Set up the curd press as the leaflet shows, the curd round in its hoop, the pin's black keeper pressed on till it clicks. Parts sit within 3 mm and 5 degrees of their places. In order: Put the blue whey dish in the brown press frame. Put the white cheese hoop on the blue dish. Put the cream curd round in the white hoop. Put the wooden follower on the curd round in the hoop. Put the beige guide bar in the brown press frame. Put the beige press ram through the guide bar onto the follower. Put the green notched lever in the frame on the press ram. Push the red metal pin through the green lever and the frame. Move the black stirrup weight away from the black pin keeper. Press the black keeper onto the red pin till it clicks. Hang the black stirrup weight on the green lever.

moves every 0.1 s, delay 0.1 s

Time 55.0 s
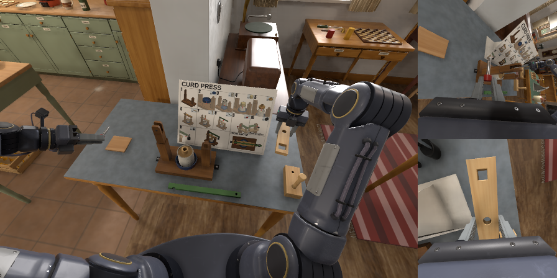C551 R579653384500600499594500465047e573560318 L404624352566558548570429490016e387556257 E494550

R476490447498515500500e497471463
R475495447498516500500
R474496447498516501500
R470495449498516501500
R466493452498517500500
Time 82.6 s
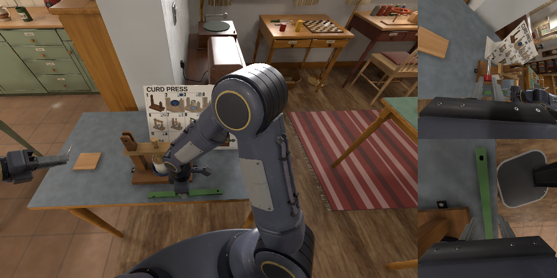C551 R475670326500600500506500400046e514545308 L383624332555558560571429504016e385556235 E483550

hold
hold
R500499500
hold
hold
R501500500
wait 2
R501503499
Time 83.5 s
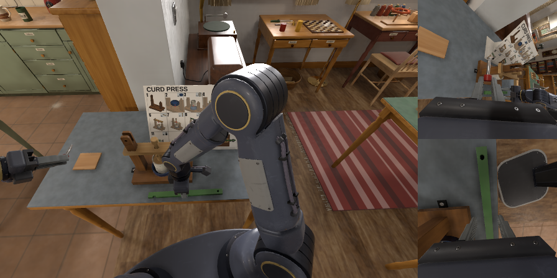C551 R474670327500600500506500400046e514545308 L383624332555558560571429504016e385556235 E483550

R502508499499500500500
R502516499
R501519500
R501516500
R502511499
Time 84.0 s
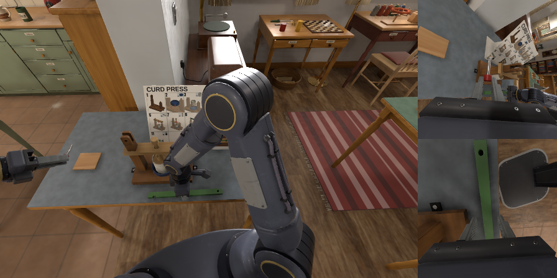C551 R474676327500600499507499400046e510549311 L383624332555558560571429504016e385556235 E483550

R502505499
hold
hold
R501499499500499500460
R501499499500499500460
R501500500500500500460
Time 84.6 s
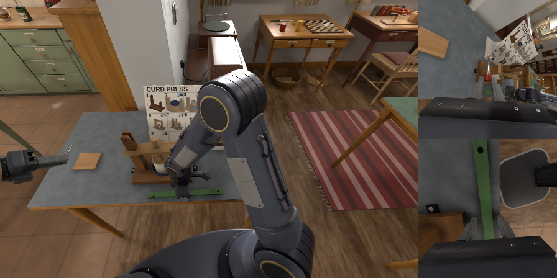C551 R475678327500600499507499400046e508550312 L383624332555558560571429504016e385556235 E483550

R501500500
R501500500500500500460
R501499499500500501470
hold
hold
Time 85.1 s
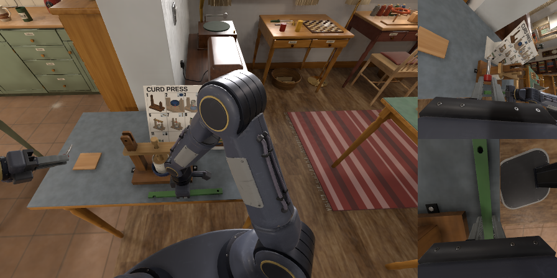C551 R475679327500600499507499400021e508550312 L383624332555558560571429504016e385556235 E483550

R501500499500500500500
hold
hold
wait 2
R501493500
R501486500501499500500
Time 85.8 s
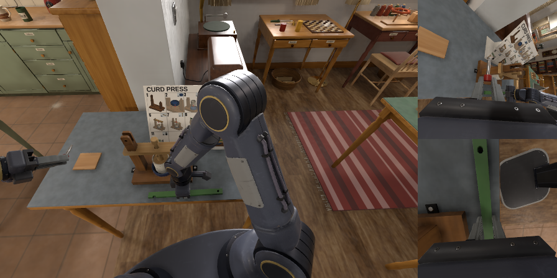C551 R475679327500600499507499400021e508550312 L383624332555558560571429504016e385556235 E483550

R501476500503493500500
R501468501506486500500
R500465502509479500500e522482480
R500467502511475498500
R501470503512472496500
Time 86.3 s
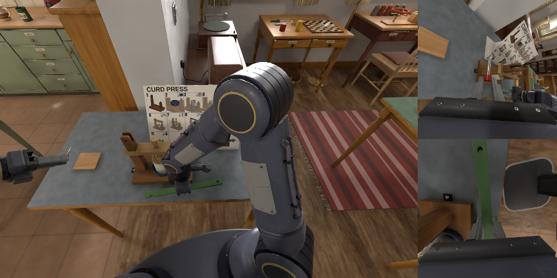C551 R474666327499600507525507403021e516543305 L383624332555558560571429504016e385556235 E483550

R500472503512472496500
R500474503512472495500
R500475503512473493500
R500475503512473492500
R499476503512474491500
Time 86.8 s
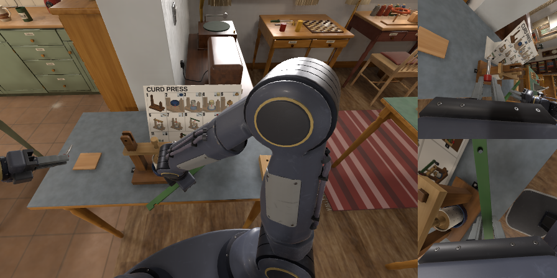C551 R474651329499596529570521432021e524537294 L383624332555558560571429504016e385556235 E483550

R499476503512474490500
R499476503513474489500
R499477503513475488500
R499478503513476487500
R498477504513476485500
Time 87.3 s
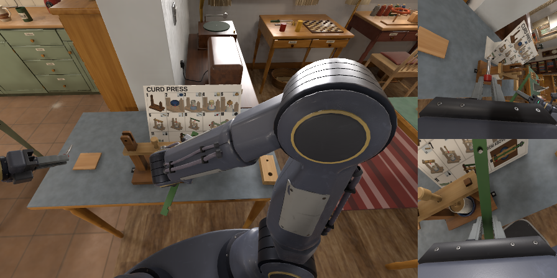C551 R473639331497587548596516477021e530534288 L383624332555558560571429504016e385556235 E483550

R498477504513477484500
R497477504512478483500
R497477504513478482500
R496477504513479482500
R496478504513480481500
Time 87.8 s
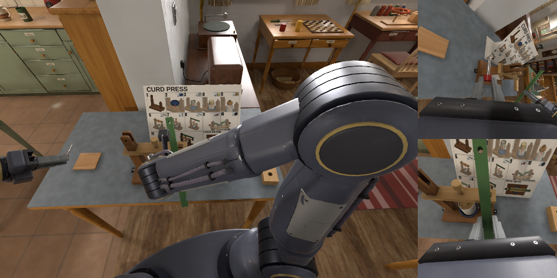C551 R471627334497575566597486520021e532533284 L383624332555558560571429504016e385556235 E483550

R494477505513481480500
R493478506513482479500
R490480508513483479500
R488481510513484478500
R488485513513486477500
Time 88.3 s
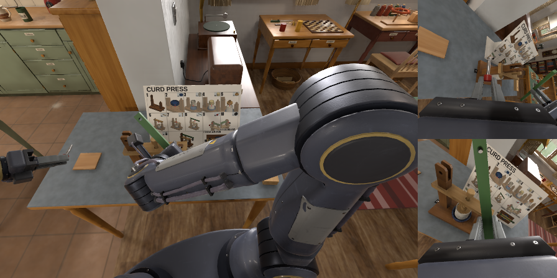C551 R467616337496558581573446543021e530533283 L383624332555558560571429504016e385556235 E483550

R488487516513486476500
R489492520513487476500
R491496524513487475500
R494501526513489475500
R496505527513490476500
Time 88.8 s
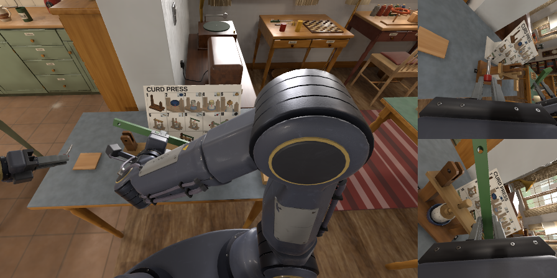C551 R460611347496540592530413539021e520535284 L383624332555558560571429504016e385556235 E483550

R498506522510493481500
R500505515507496487500
R501502507504498494500
hold
hold
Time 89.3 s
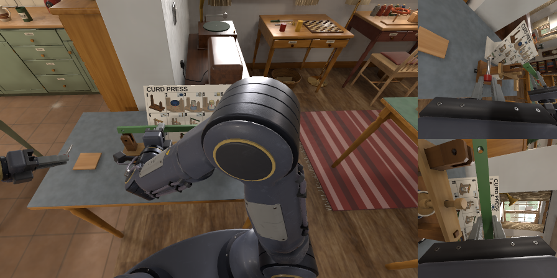C551 R458613357495526596498403526021e510539286 L383624332555558560571429504016e385556235 E483550

hold
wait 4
R502500499
R501501499
R501503499
R501504499
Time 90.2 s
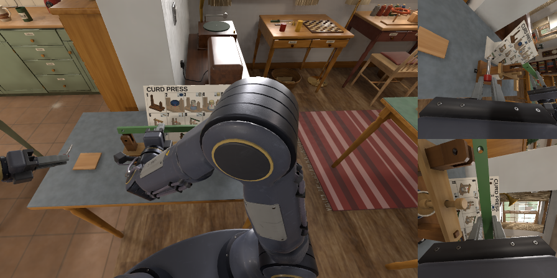C551 R458614357495526596499403526021e510539286 L383624332555558560571429504016e385556235 E483550

R501504499
R501502499
R501501500
hold
R501499502
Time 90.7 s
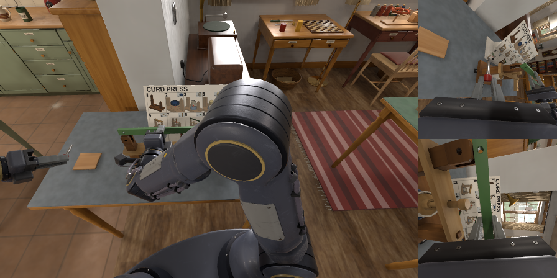C551 R458616357495526596499403526021e509539286 L383624332555558560571429504016e385556235 E483550

R501499502501500500500
R501500501503500500500
R501501500505501500500
R502501499505501500500
R502501499506501500500
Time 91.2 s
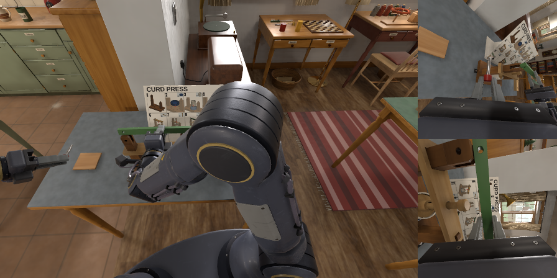C551 R458616357494521598499402521021e506540287 L383624332555558560571429504016e385556235 E483550

R502501499507501500500
R502502499508501500500
R502502499508501500500
R502501499509501500500
R501501498508501500500
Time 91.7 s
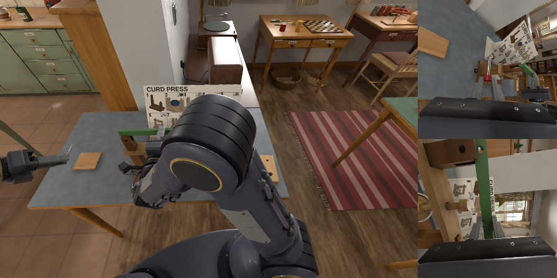C551 R458617357495508600500400508021e499544285 L383624332555558560571429504016e385556235 E483550

R501503498507500500500
R501506499505500500500
R502508499
R502509499
R502510499
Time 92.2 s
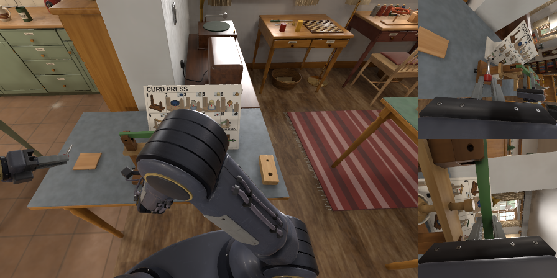C551 R458620356495499600500400499021e491549285 L383624332555558560571429504016e385556235 E483550

R501507499
R501504499
hold
hold
hold
L509499499
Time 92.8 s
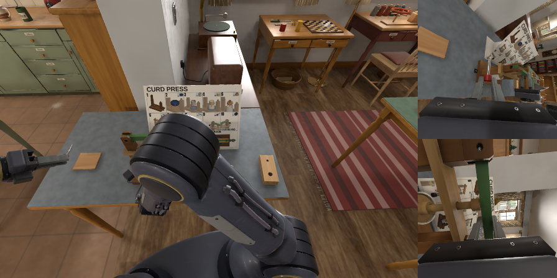C551 R458623356495499600500400499021e488551285 L383624332555558560571429504016e385556235 E483550

L518499499
L531499497
L543499495
L549499492e520484491
L551499490501500500500
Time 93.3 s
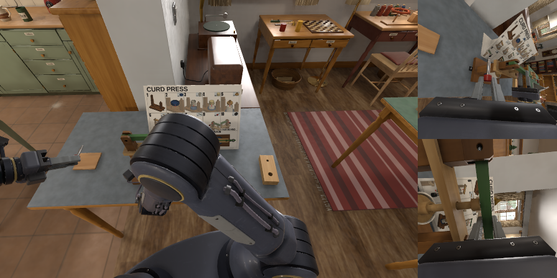C551 R458623356495499600500400499021e489551285 L395625331555558560571429504016e390551234 E483550

L550499490
L552499491
L548499500
L543499509
L528499515
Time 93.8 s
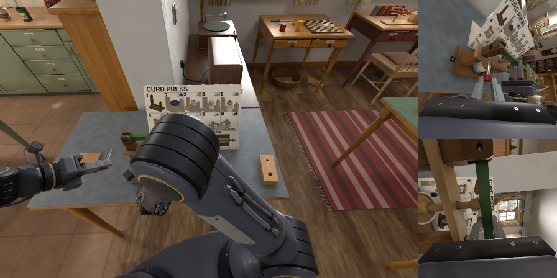C551 R458623356495499600500400499021e488551285 L420624328555558560571429504016e401543231 E483550

L513499515
L504498510
hold
L501499499501500501500
L501499499
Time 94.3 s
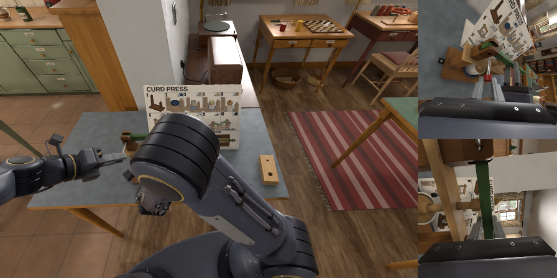C551 R458623356495500600500400499021e488551285 L428624334555558560570429504016e398545235 E483550

hold
hold
L501499500
L501499502499500500500
L501499504
L501499506499499500500
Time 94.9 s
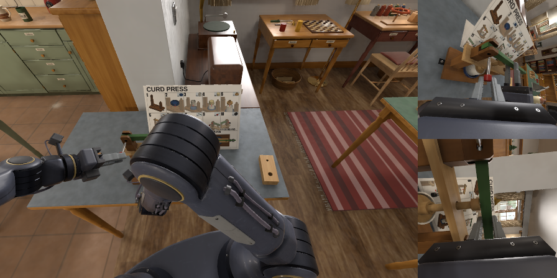C551 R458623356495499600499400499021e488551285 L428624335555558560571430504016e398546235 E483550

L500500506
L501499506
L501499506
L501499506
L500499506
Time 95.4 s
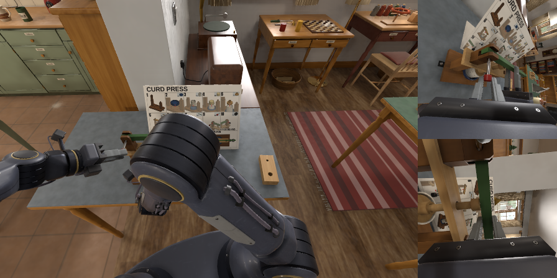C551 R458623356495500600500400499021e488551285 L428624338554559560571430505016e395547237 E483550

L501499506
L501499506
L501499506
L501499506
L501499507
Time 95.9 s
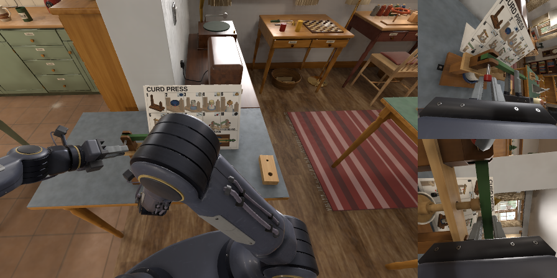C551 R458623356495500600500400499021e488551285 L427624342554559560571430505016e393548240 E483550

L501499508
L501499508
L501499508
L501499508
L501499506
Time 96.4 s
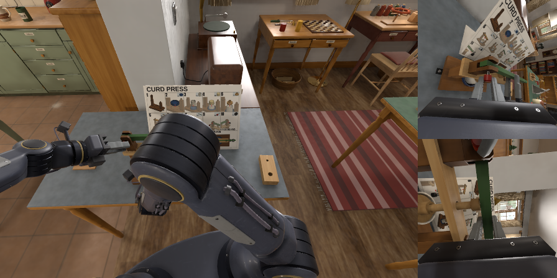C551 R458623356495500600500400499021e488551285 L427624346554559560571430505016e391550243 E483550

L501499503
hold
R501500500
hold
hold
R502499499500500500514
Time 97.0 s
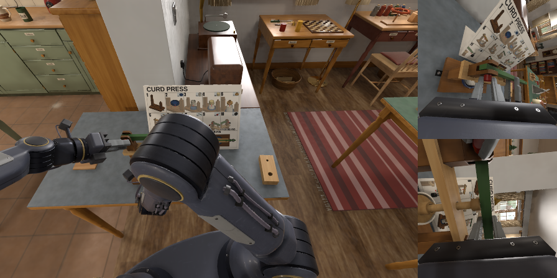C551 R458623356495499600500400499021e488551285 L427624348555559560571430505016e391551245 E483550

R502499499500500500513
hold
hold
R501500500
hold
R501500499
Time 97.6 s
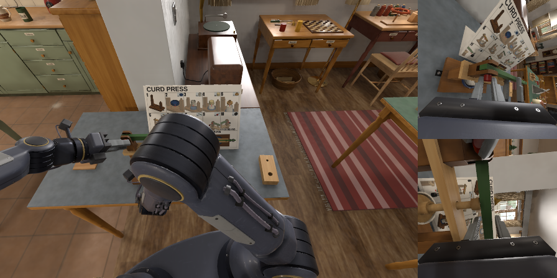C551 R458623356495499600500400499034e488551285 L427624348555559560571430505016e391551245 E483550

R501499494
R502499488500500500508
R503497480499500501500
R505494475498501502500
R512479482495505504500
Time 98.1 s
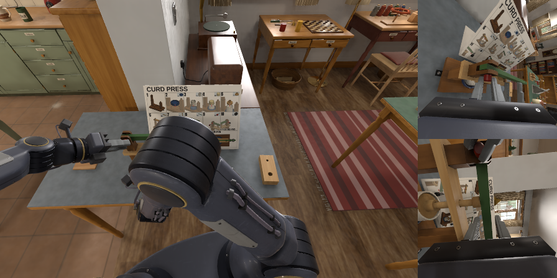C551 R459622350495500600500400500034e489550283 L427624348555559560571429505016e391551245 E483550

R522464494491509506500
R533462509489512508500
R541470520488513509500
R544479528488513509500
R546484532488513509500
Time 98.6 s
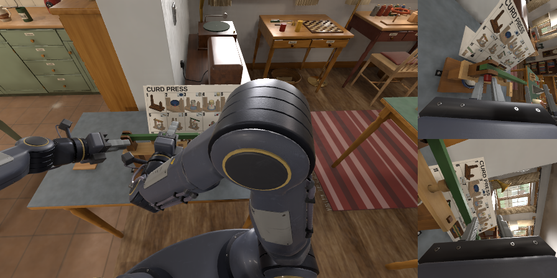C551 R473607353512518598514402517042e512537283 L427624348555559560571430505016e391551245 E483550

R546490533488512509500
R545493534489512509500
R544495535489511509500
R544496535489510509500
R544498536490509510500
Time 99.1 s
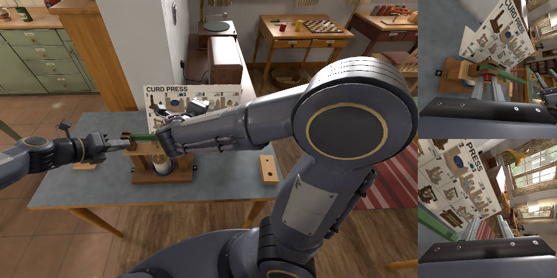C551 R496603372527542587535412532042e535534289 L427624348555559560571429505016e391551245 E483550

R542499535491508510500
R542500536491507510500
R540501536492506510500
R540502537492505512500
R541503537492504513500
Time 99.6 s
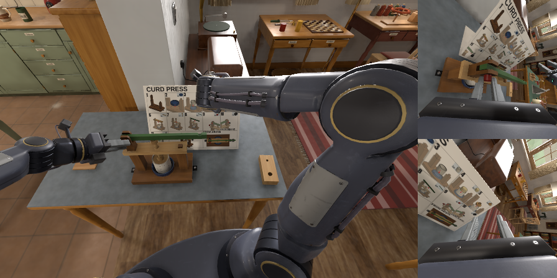C551 R517603391528561574554426540042e546535293 L427624348555559560571430505016e391551245 E483550

R540505537492502514500
R539507537492501514500
R537509536492501515500
R537512535492500516500
R536516534492500517500
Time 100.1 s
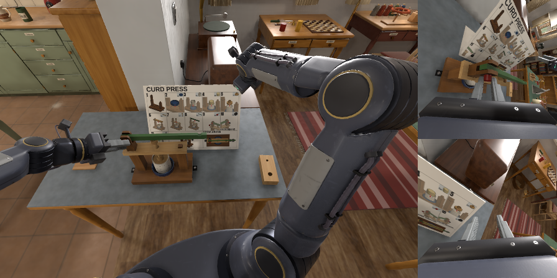C551 R537607411513577562572450547042e551538301 L427624348554559560571430505016e391551245 E483550

R535520534492500518500
R530527531492499518500
R527534527492499518500
R521541521492499517500
R515545515492499516500
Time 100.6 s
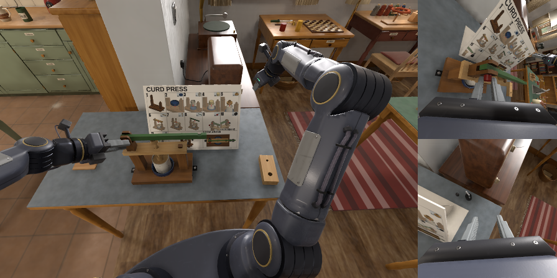C551 R554621428487586549583483553042e560552320 L427624347554559560571430505016e391550244 E483550

R507537507494499512500
R503525502497500507500
R501512500499500504500
hold
R500500499500500500500
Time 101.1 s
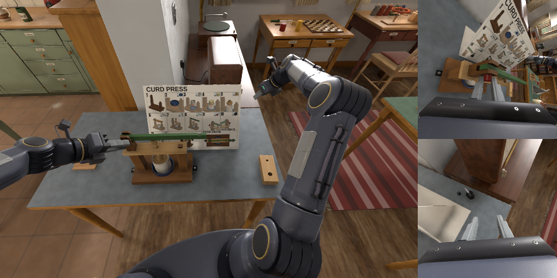C551 R556636431472586542584500555042e567565331 L427624347554559560571430505016e391550244 E483550

hold
R500499499
hold
R500496499499502501518
R500492499498506504500
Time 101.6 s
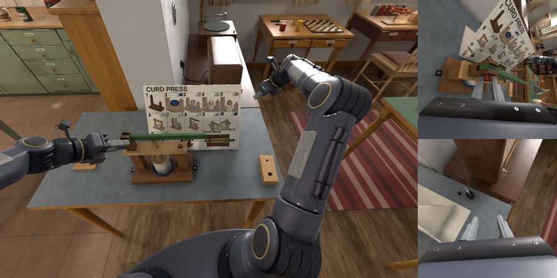C551 R556636431472586542584500554042e568565331 L427624347554559560571430505016e391550244 E483550

R497492500497511508500
R491497500496517512500
R488505500494521515500
R488512500493523516500
R490516500493523517500
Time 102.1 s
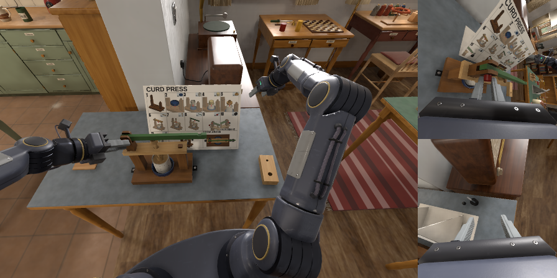C551 R553635432468584543594521528060e567564331 L427624347554559560571430505016e391550245 E483550

R492515500493523517500
R493515499492523518500
R493515500492522517500
R493515500491522517500
R493514500490522518500
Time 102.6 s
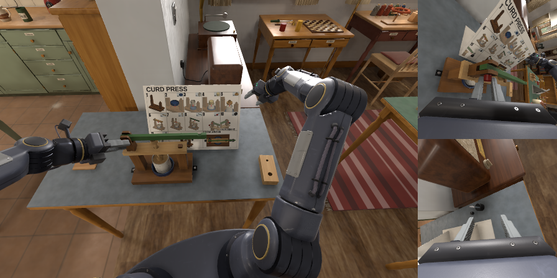C551 R548644432461580546585551484060e567566332 L427624347554559560571430505016e391550244 E483550

R493513500491521518500
R493514501490521518500
R493514501489521518500
R493512501490520518500
R492512501489520518500
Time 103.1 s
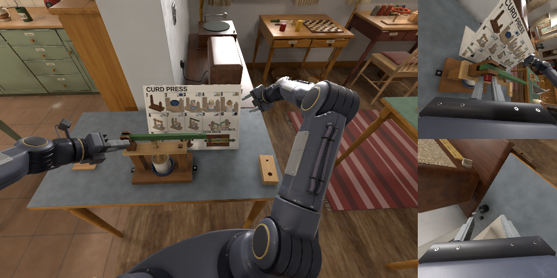C551 R544651433454575548551566445060e567570335 L427624347554559560571430505016e391550244 E483550

R492513502488520519500
R492512503488520519500
R492512503488519518500
R491511504488519518500
R490512504488518518500
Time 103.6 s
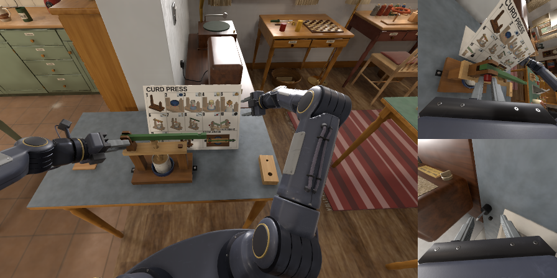C551 R540658434447569550504560420060e567575338 L427624347554559560571430505016e391550244 E483550

R490511505487518519500
R489510507486518519500
R488509509486518519500
R486510510486517519500
R486511511486517519500
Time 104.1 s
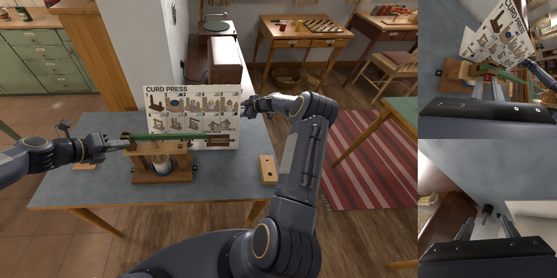C551 R534664438442563551459532414060e566582343 L427624347554559560571430505016e391550244 E483550

R485511511486516519500
R487509509488513515500
R491507507492509511500
R495503504496505506500
hold
